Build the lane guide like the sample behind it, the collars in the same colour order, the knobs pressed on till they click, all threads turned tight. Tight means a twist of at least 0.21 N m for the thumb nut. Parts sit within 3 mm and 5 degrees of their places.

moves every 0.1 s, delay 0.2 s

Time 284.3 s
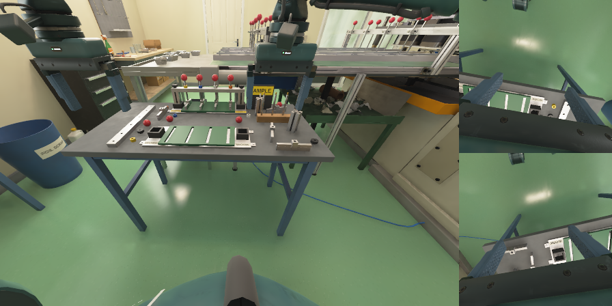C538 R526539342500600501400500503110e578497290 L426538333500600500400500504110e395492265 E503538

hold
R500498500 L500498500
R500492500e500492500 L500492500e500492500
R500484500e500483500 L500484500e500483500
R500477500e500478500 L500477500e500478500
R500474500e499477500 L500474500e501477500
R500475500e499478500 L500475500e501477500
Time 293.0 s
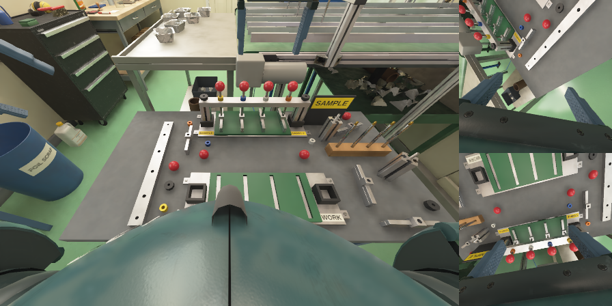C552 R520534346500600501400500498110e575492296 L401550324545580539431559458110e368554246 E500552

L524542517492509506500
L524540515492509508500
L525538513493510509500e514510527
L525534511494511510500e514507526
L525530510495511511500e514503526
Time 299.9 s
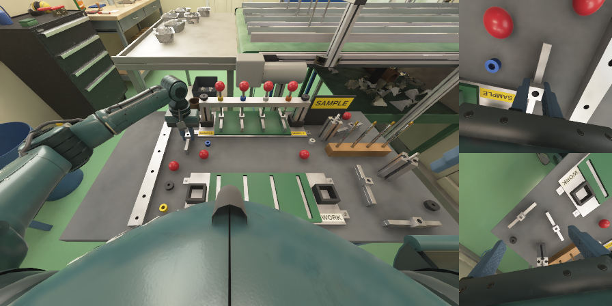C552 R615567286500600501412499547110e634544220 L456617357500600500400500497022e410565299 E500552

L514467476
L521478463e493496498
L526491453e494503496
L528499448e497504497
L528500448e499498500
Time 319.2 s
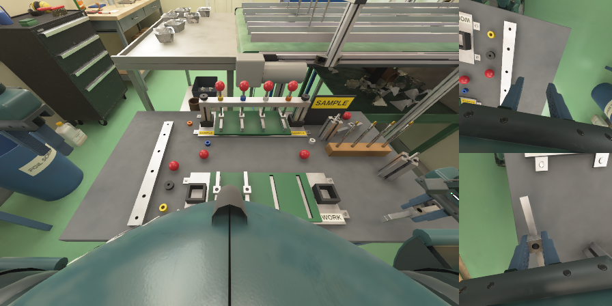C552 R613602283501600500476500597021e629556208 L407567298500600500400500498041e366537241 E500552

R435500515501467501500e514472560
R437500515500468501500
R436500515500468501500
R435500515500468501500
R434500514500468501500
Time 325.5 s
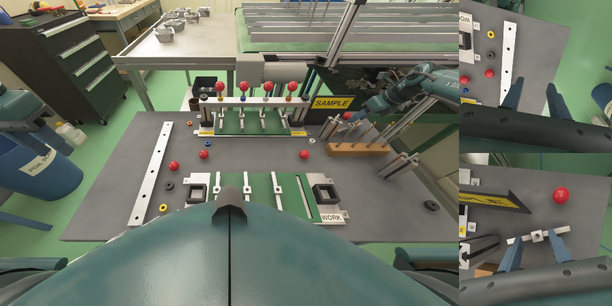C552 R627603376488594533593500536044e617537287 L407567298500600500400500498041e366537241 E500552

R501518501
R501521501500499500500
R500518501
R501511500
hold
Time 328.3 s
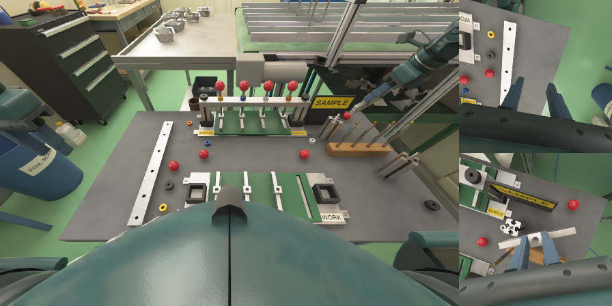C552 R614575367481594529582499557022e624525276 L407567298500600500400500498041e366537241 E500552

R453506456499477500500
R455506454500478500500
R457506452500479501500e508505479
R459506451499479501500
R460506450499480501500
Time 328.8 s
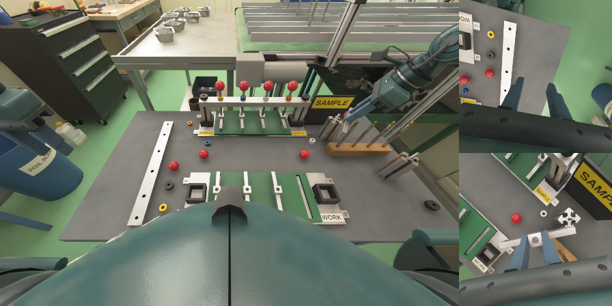C552 R587578341471594518549498587022e631530261 L407567298500600500400500498041e366537241 E500552

R462506449500482501500
R464506449500482501500
R465509450499482501500
R469519456499485500500
R474530462499487500500
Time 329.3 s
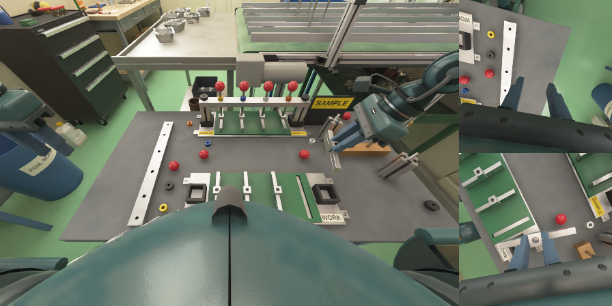C552 R568582314466594507516498599022e634534252 L407567298500600500400500498041e366537241 E500552

R482539475499491501500
R490543486499495501500
R496537494
R499527497
R500515499
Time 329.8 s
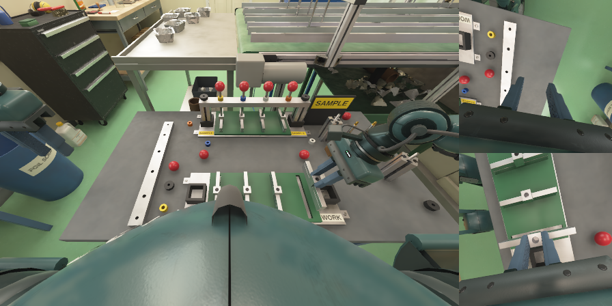C552 R558598300465594500499500600022e634537253 L407567298500600500400500498041e366537241 E500552

hold
hold
hold
hold
hold
R500501501e499497501
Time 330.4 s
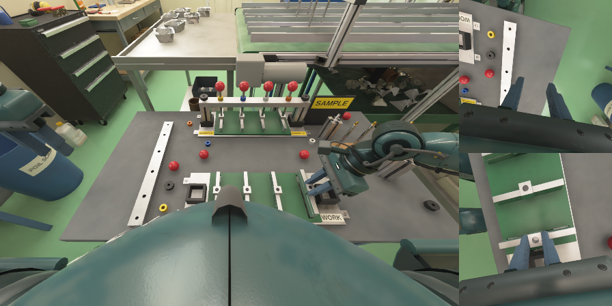C552 R558606300465594500499500600022e634538254 L407567298500600500400500498041e366537241 E500552

R500503501e499496502
R500504500
R500505500
R500505500
R500506500
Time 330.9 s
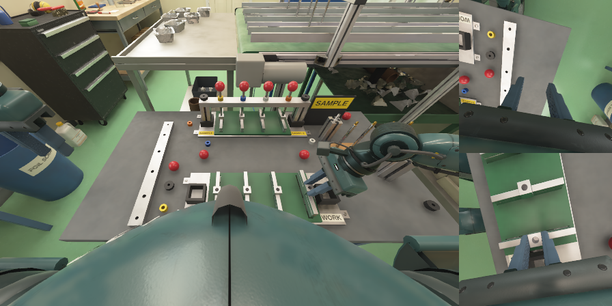C552 R558608300465594500499500600022e634537255 L407567298500600500400500498041e366537241 E500552

R500506500
R500505500
hold
R500501500500500500500
hold
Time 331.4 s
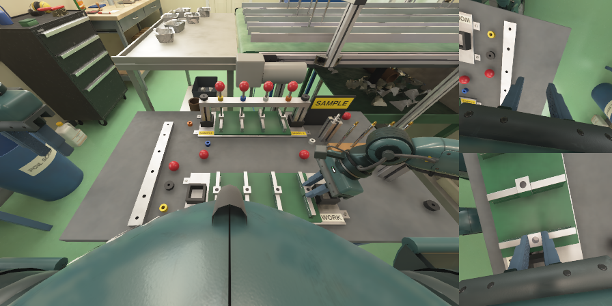C552 R558610300465594500499499600022e633537256 L407567298500600500400500498041e366537241 E500552

hold
R500500500
hold
hold
hold
R500500500500500500518
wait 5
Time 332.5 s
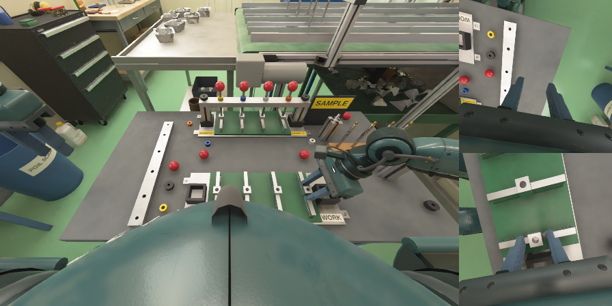C552 R558610300465594500499499600040e633537255 L407567298500600500400500498041e366537241 E500552

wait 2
R505491501500498500522
R513483503501496499500
R530481507501491496500
R546485510501486494500
R556485514502482493500
R559484515502481492500
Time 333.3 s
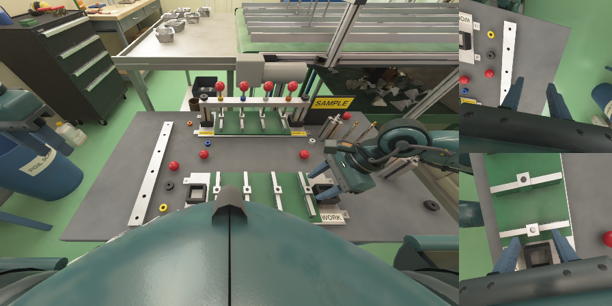C552 R566604302469595498489498599062e635538249 L407567298500600500400500498041e366537241 E500552

R560483515502481492500
R560484515502481492500
R561484515503480492500
R561483516504480493500
R561483516504481493500
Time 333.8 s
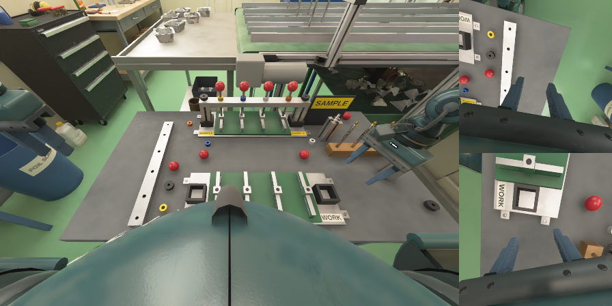C552 R598595310483598494456498590062e635539244 L407567298500600500400500498041e366537241 E500552

R560484516504481492500
R557485516504482493500
R552486515504484494500
R539494511503488495500
R524502507502492496500
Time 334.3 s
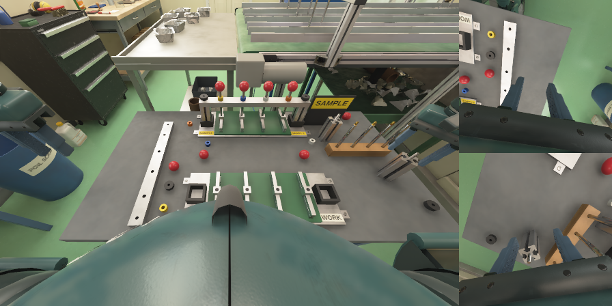C552 R626587318495600498430498572062e635538245 L407567298500600500400500498041e366537241 E500552

R511504504
hold
hold
hold
R500511500
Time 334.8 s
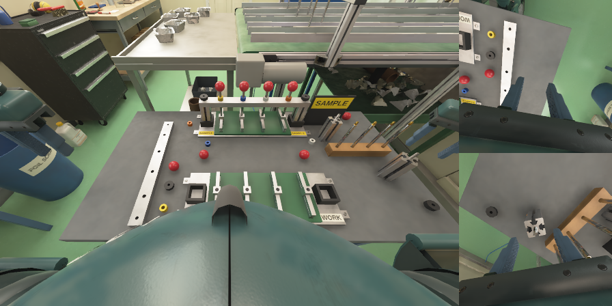C552 R637586322500600500422499562062e635537247 L407567298500600500400500498041e366537241 E500552

R500522500
R500531499
R500534499500501500500
R500532499
R500525500
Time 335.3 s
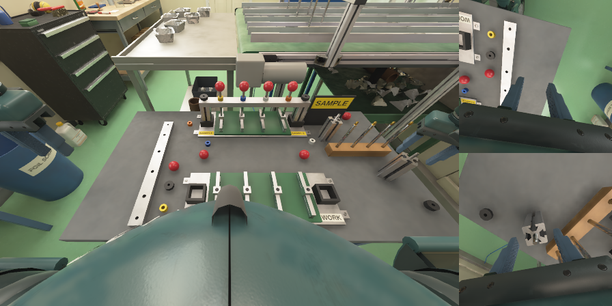C552 R637596322500600500422500563062e635538246 L407567298500600500400500498041e366537241 E500552

R499514500
hold
R500500500
hold
R500500500500500500460
R500499500500500500460
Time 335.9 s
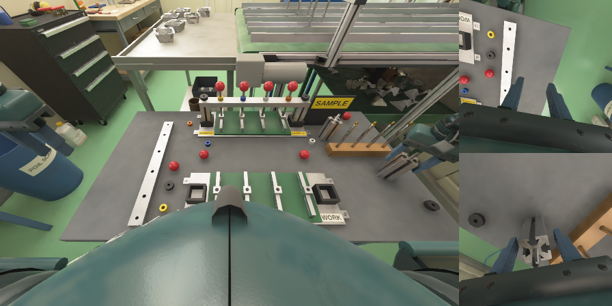C552 R637605321500600500422500563062e635539247 L407567298500600500400500498041e366537241 E500552

R500499500500500500460
R500500500500500500460
R500500500500500500460
hold
R499499500
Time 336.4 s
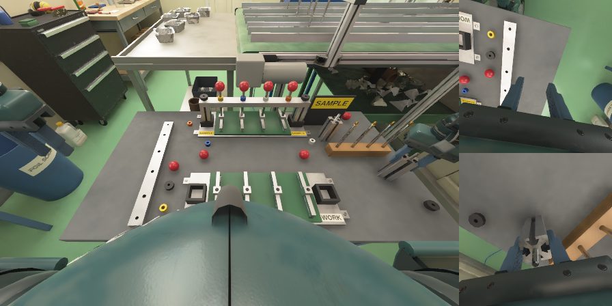C552 R637605321500600500422500563040e635539247 L407567298500600500400500498041e366537241 E500552

R495492499500499500500
R488484497500496500500
R471482491500491500500
R455484485500486500500
R446485483500483500500
R442486482500482500500
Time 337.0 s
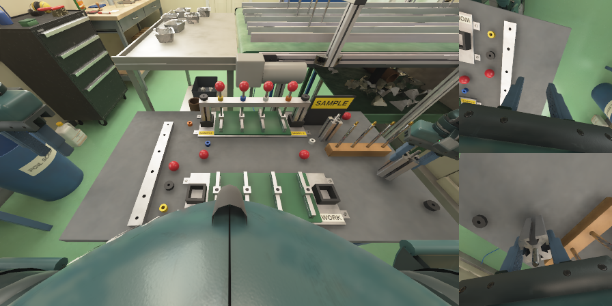C552 R628599319500600501417500556040e636539243 L407567298500600500400500498041e366537241 E500552

R440486481500481501500
R441485481500481501500
R441485481499481500500
R441487481499482500500
R444490482499483501500
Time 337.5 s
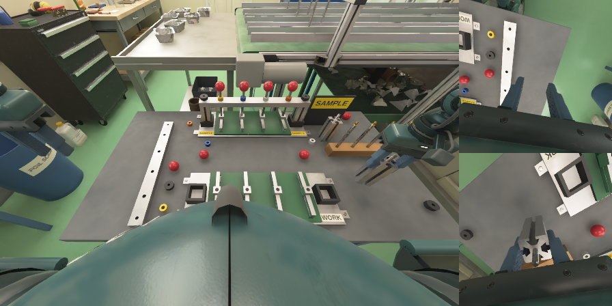C552 R601592309500600501404500528040e636539242 L407567298500600500400500498041e366537241 E500552

R451496484500484501500e496490525 Le500501500
R468508490500489501500
R485517495
R495515498499499501500
hold
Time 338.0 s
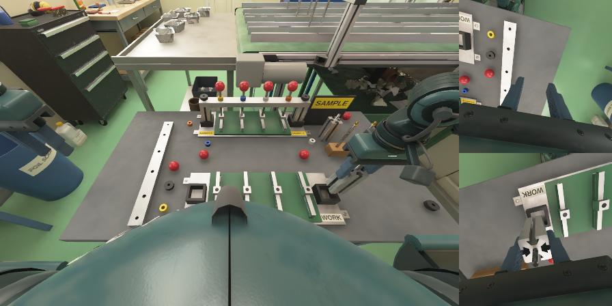C552 R576590301501600501400501500040e634536253 L407567298500600500400500498041e366538241 E500552

hold
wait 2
R500501500
R500503500
R500505500
R500505500
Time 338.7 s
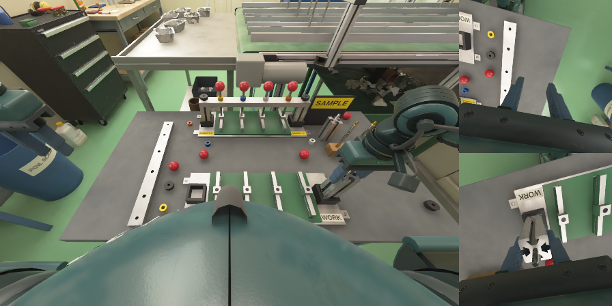C552 R574594300500600501400500499040e634536254 L407567298500600500400500498041e366538241 E500552

R500505500
R500505500
R500505500
R500505500
R500505500
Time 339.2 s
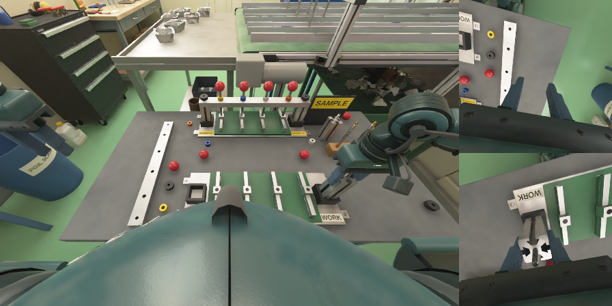C552 R574597300500600500400500499040e634537254 L407567298500600500400500498041e366538241 E500552

R500506500
R500506500
R500505500
R500505500
R500505500
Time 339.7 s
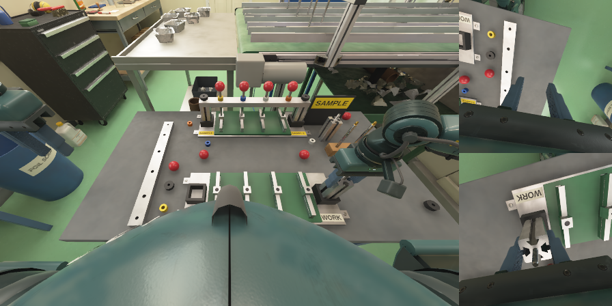C552 R574600300500600501400500499040e634537254 L407567298500600500400500498041e366538241 E500552

R500505500
R500505500
hold
hold
R500500500
